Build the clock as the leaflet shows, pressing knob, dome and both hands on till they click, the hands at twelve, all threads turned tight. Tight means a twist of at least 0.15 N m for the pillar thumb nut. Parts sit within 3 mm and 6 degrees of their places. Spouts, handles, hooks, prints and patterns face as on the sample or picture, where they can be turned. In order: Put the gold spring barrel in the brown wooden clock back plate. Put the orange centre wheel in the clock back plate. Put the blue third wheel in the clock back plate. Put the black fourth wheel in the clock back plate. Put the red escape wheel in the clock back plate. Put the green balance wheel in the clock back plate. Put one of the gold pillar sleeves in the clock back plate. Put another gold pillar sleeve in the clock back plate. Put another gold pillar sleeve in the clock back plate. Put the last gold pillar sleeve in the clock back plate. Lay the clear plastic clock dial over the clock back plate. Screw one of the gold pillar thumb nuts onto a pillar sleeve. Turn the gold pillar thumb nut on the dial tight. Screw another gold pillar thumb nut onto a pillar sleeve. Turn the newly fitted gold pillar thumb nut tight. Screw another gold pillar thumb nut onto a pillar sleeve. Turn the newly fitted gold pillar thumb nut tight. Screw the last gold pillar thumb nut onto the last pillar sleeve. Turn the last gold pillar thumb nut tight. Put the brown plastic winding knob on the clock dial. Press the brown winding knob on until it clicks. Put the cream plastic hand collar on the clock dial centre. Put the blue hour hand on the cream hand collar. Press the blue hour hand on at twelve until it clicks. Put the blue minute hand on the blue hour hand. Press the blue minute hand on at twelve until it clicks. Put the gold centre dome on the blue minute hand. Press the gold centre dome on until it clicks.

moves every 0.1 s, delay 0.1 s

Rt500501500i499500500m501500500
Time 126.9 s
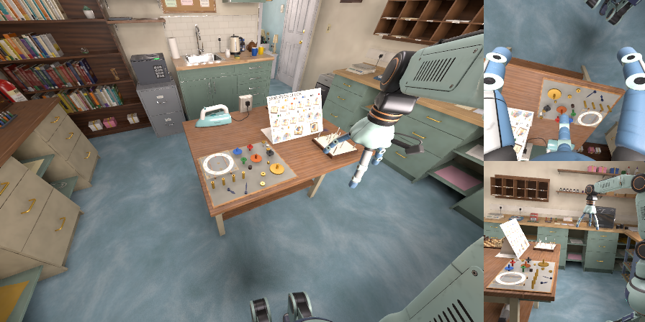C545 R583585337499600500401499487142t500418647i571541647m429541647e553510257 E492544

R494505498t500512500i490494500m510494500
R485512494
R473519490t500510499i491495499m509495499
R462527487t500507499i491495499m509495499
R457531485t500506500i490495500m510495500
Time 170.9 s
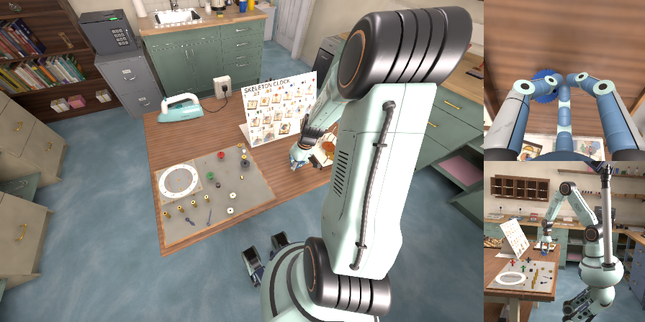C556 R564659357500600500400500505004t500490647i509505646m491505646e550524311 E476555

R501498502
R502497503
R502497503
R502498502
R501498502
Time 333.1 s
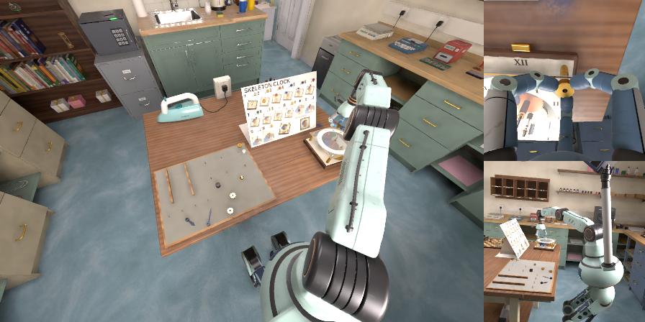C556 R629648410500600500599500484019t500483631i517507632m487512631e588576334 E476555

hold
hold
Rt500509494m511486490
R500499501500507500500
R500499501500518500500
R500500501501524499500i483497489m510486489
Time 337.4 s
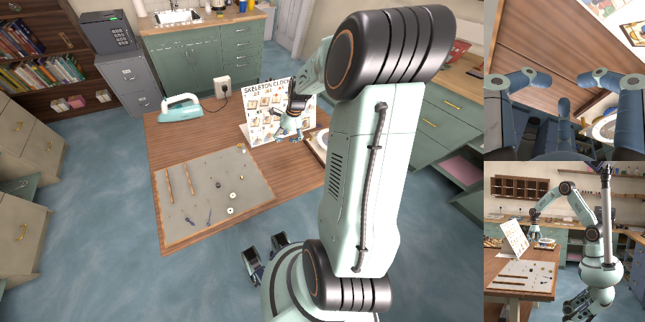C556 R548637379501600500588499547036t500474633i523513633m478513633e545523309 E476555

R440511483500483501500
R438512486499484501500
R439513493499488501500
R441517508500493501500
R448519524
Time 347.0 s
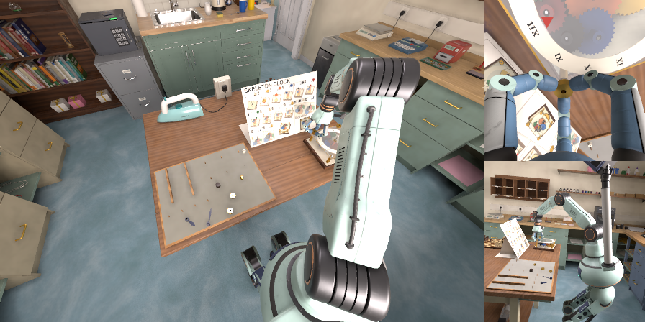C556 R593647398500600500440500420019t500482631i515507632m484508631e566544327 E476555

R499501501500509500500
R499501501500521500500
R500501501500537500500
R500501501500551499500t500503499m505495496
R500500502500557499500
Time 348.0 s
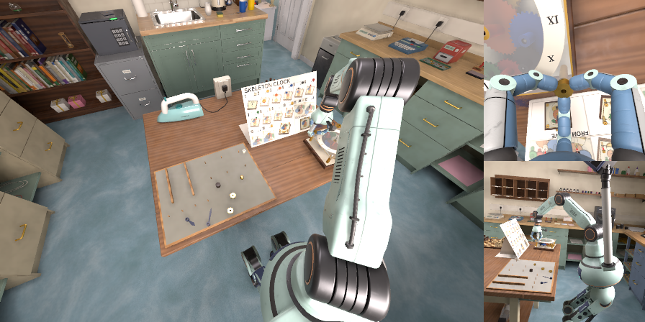C555 R593647399500600500410500543019t500482632i515507632m485508631e566544327 E476555

R501500501500558500500
R501500501500557500500
R501500501500558500500
R500500500501559500500
R500500500501558499500
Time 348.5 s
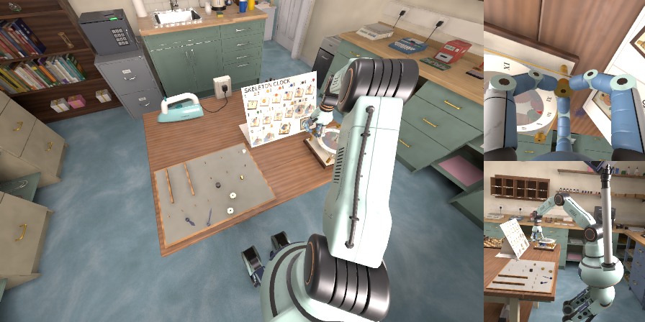C556 R593647399500600500496500600019t500481632i515507632m485508631e566544327 E476555

R501500500500558500500
R500500500500557500500
R500500500501557500500
R500500500501557500500
R500500500501557500500
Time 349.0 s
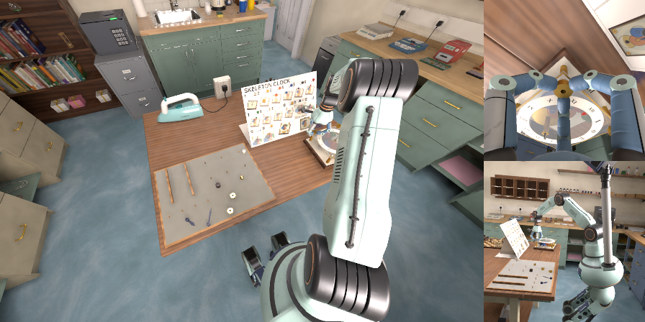C556 R593647399500600500587500550019t500482632i515507632m484508631e566544327 E476555

R500500500500558499500
R499500500500557499500
R499500500501558500500
R499499500501557500500
R499499500500557500500t500503498i494498497m506495496
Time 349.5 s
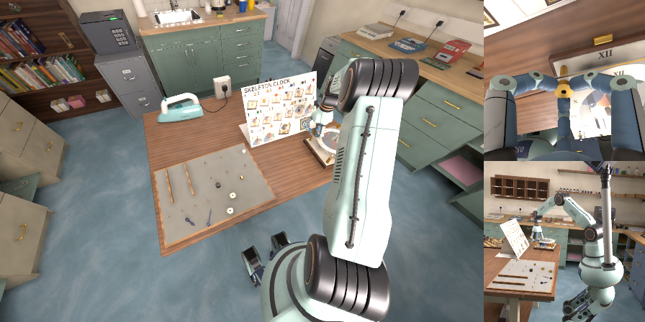C556 R593647399500600500585500447019t500482632i515507632m484508631e566544327 E476555

R499500500500557500500
R499499501500558500500
R499499501500554499500
R499499501501533499500
R499499501501513500500
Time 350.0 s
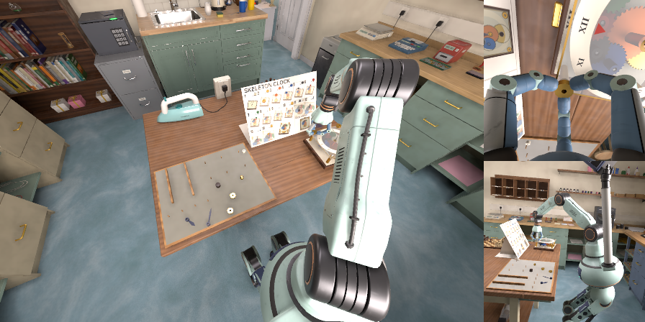C555 R593647399500600499496499400019t500482631i515508632m484509631e566544327 E476555

R499499501500502500500
hold
Rt500502499i495498497m504496497
R499499501500497500500t500501499i498499499m502499499
R499500501500491500500t500499500i501500500m499501500
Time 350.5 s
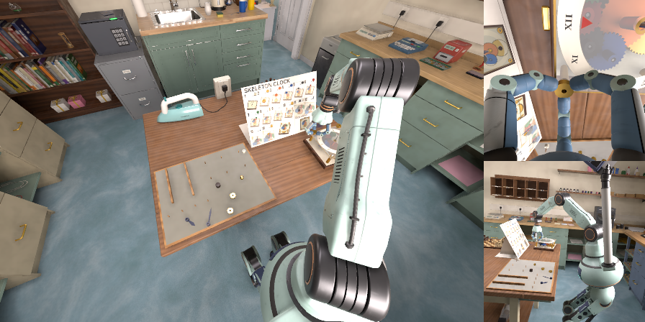C556 R593647399500600500484500401019t500482632i515508632m484508631e566544327 E476555

R499500501500478500500t500497500i503502500m497502500
R499500501500464500500t500497500
R500500501499453500500
R500500500499447500500
R500500500500444501500
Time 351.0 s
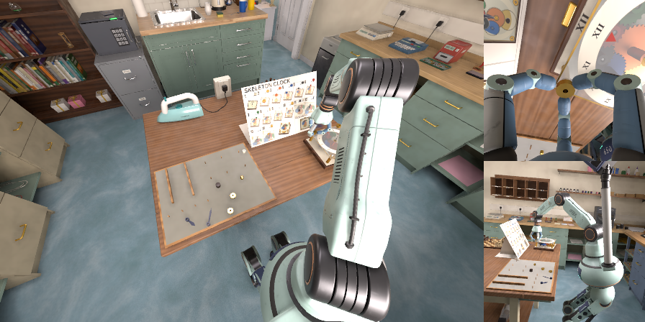C556 R593647399500600500534500406026t500479632i518510633m481510632e566544327 E476555

R500500500500445501500i501501500
R501500500499444500500
R500500500499444500500t500499501i501501500m500500501
R500500500500445500500
R500500500500444500500m500501501
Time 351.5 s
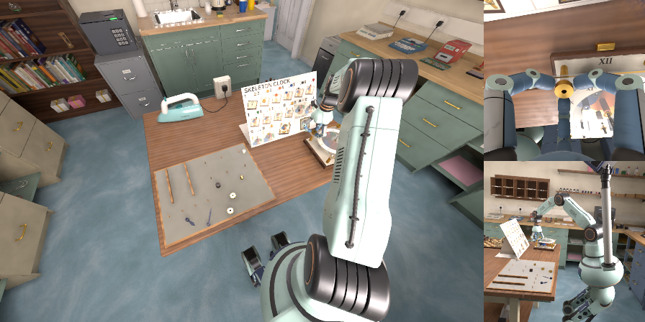C556 R593647399500600499598500482027t500478632i519511633m481511632e566544327 E476555

R500500500499445500500
R500500500499444501500
R500500500500445501500
R500500500500444500500
R500500500500443500500
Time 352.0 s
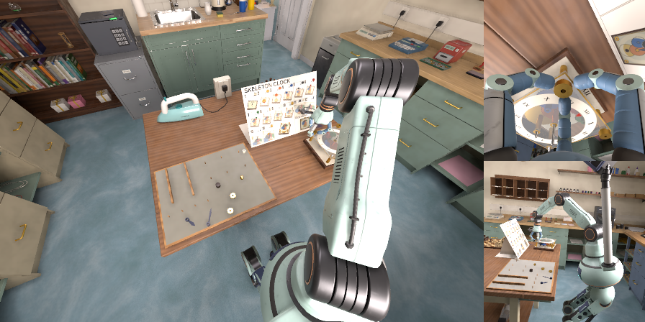C556 R593647399500600500565500576028t500477633i519511633m481511633e566544327 E476555

R500500500499444500500
R500500500499446500500
R500500500499445500500
R500500500500443500500
R500500500500445500500
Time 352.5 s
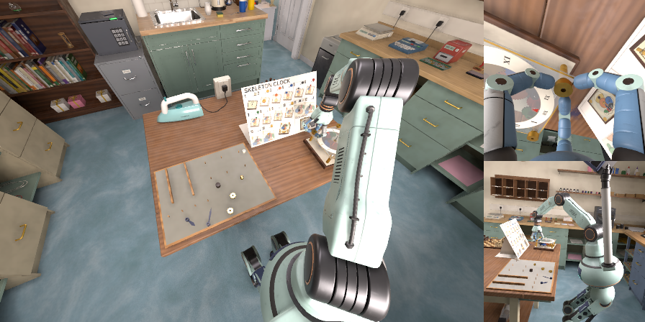C556 R593647399500600500465500594028t500477633i519511633m481511633e566544327 E476555

R500500500499444500500
R500500500499444500500
R500500500500445500500
R500500500500444500500
R500500500499443500500
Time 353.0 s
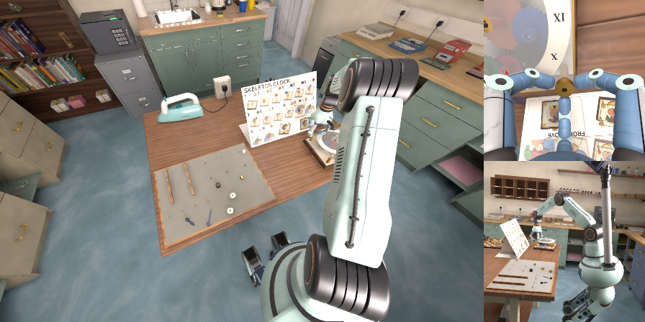C556 R593647399500600500401500517028t500477633i519511633m481511633e566544327 E476555

R500500500499444500500
R500500500500445500500
R500500500500448500500
R500500499500468500500
R500500500500488500500
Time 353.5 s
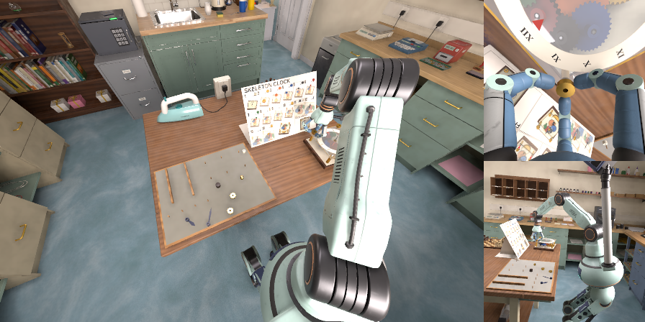C556 R593647399500600500435500424028t500477633i519511633m481511633e566544327 E476555

hold
hold
R500500500500502500500t500505500i495498500m504497500
R500500500500504500500
R500500500500508500500t500505500i495497500m504497500
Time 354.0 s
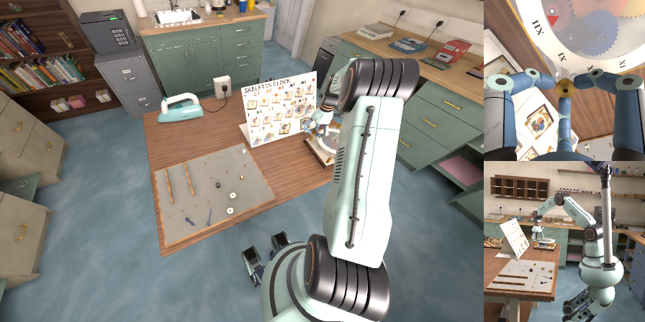C556 R593647399500600500443500418026t500479633i519511633m482511633e566544327 E476555

R500500500500515500500t500504500i500500499m501500500
R500500500500532500500t500500499i498499498m502499498
R500500500500549500500t500501498i494497497m505497497
R499500500500556500500t500503497i491496495m507495495
R499500500501559500500t500504497i491496495
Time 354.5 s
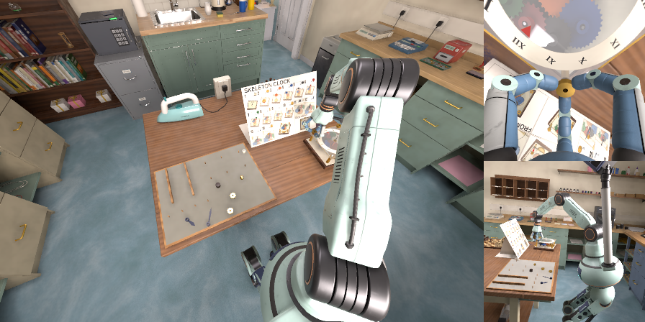C556 R593647399500600500407500464020t500482632i516509633m485509632e566544327 E476555

R500500500501558500500
R500499500500558500500
R500499500500557500500i492497496
R500500500501559500500
R499499500501559500500
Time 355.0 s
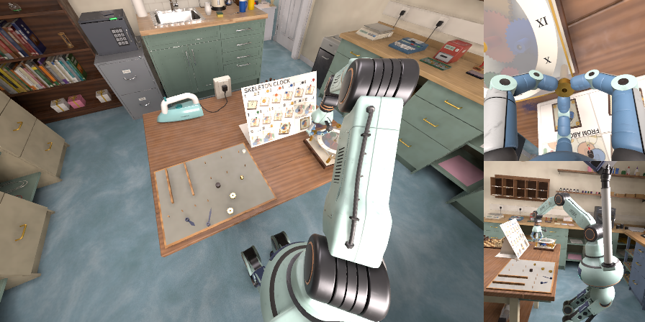C556 R593647399500600500418500557019t500482632i516508632m485508632e566544327 E476555

R499499500500559500500
R500500501500558500500
R500500501500558500500
R499499500501559500500
R499499500501558499500
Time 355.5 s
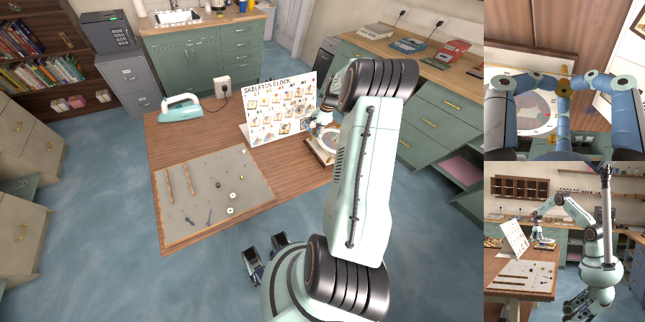C555 R593647399500600500514500599019t500482632i515508632m485507632e566544327 E476555

R499499501500558500500
R500500501500557500500
R500500501500559500500
R500499501501559500500
R500499501501558499500
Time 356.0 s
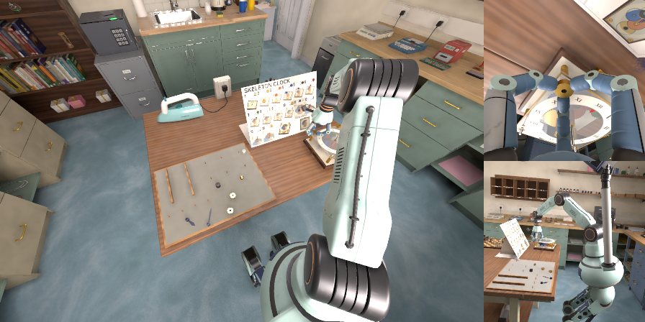C555 R593647399500600500595500532019t500482632i515508632m484508632e566544327 E476555

R500499501500558499500
R500500501500558500500
R500500501501557500500
R500499501501558499500
R500499501500559499500
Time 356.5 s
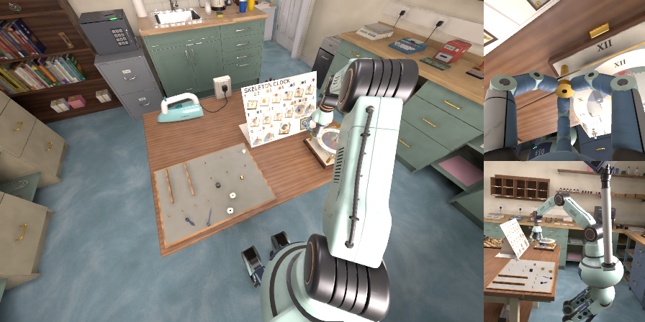C556 R593647399500600500573500431019t500482632i515509632m484508632e566544327 E476555

R500500501500558500500
R500500500501554500500
R500499500501533500500
R500499501500511500500
hold
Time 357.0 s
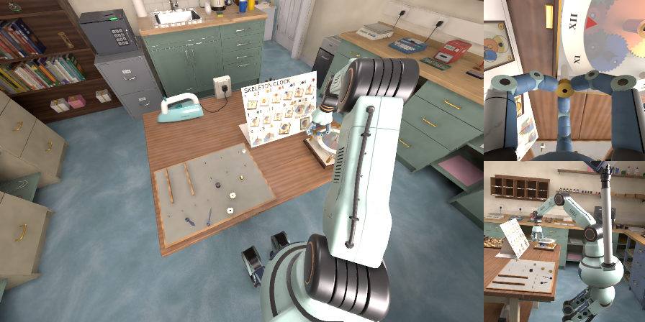C556 R593647399500600500486500401019t500482632i515509633m485508632e566544327 E476555

hold
R500500500500497500500t500503499i495497497m506498497
R500500500500492500500t500501500i498499499m502499499
R500499500500478500500t500499500i501500500m499501500
R500500500500464500500t500497500i503501500m497502500
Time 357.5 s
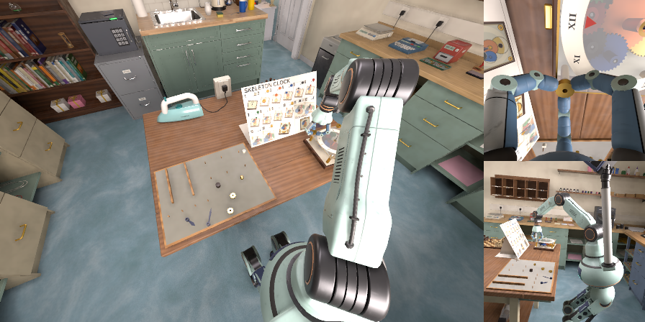C556 R593647399500600500490500401019t500482632i516509633m484508632e566544327 E476555

R500500500500454500500t500496500i503501500m497502500
R500500500500447500500t500497500
R500500500499444500500
R500500500499444500500i501501500
R500500500499444500500m500501500
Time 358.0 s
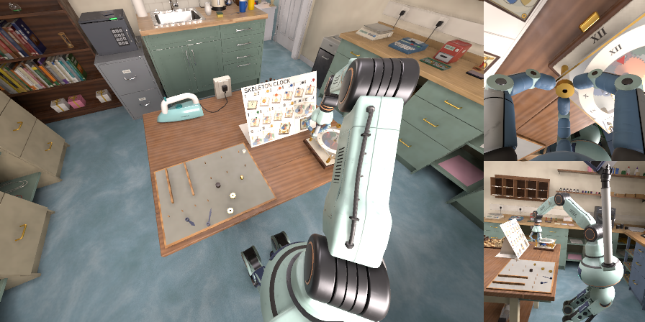C556 R593647399500600500569500428027t500478632i519511633m481510633e566544327 E476555

R500500500500445500500
R500500500500444501500
R500500500499446501500
R500500500499444500500
R500500500500444500500t500499501
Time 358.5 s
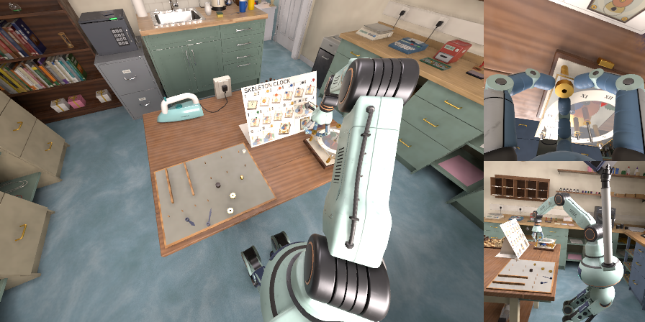C556 R593647399500600500597500524028t500478632i520511633m481511633e566544327 E476555

R500500500500443500500
R501500500499444500500
R500500500499445500500
R500500500500444500500
R500500500500444500500
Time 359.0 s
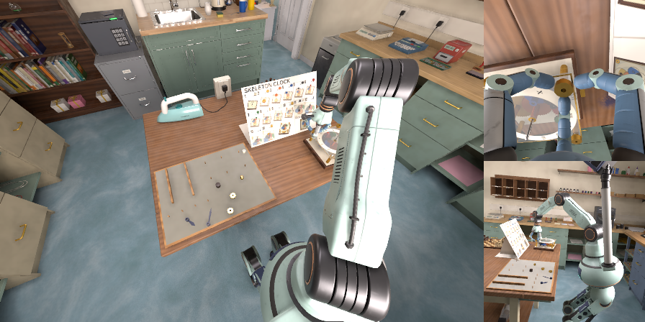C556 R593647399500600500527500596029t500477633i520511633m481511633e566544327 E476555

R500500500499444500500
R500500500499444500500
R500500500499445500500
R500500500499444500500
R500500500499444500500
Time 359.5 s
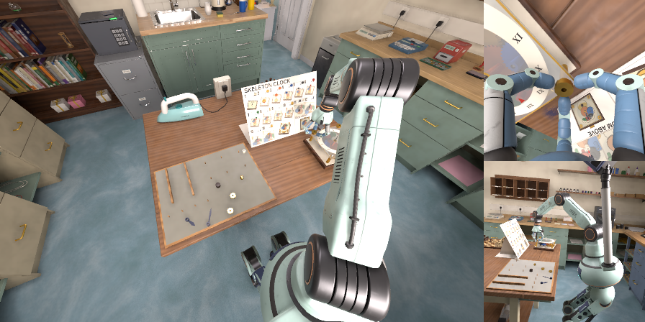C556 R593647399500600500431500572029t500477633i520511633m481511633e566544327 E476555

R500500500500444501500
R500500500500444501500
R500500500500444500500
R500500500500445499500
R500500500499444500500
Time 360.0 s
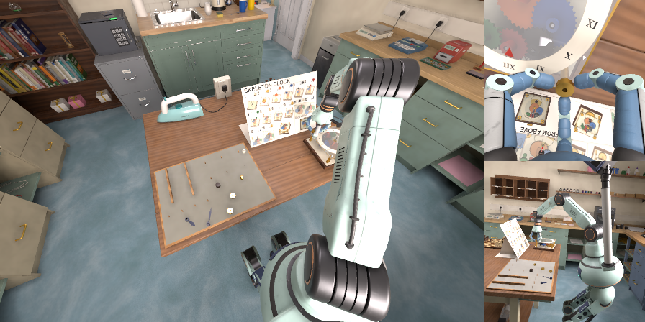C556 R593647399500600500403500475029t500477633i520511633m481511633e566544327 E476555

R500500500499448500500
R500500500500467500500
hold
hold
R500500500500500500500
